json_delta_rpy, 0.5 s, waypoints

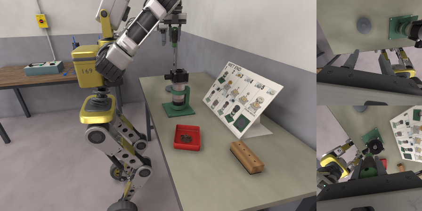R 369 68 423, 0 0 -100, 96 -26 0, 32. L 359 301 367, 0 0 -100, -31 -95 0, 58. Base. Camera 118 -868 565, 14 86 -49, 98 -17 -2

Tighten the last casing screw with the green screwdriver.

{"right": {"position": {"x": 37.8, "y": -35.1, "z": 1.2}, "rotation": {"roll": 0.2, "pitch": 0.1, "yaw": 59.2}, "grip": 0.21}, "left": {"position": {"x": 0.1, "y": -0.2, "z": -0.1}}}
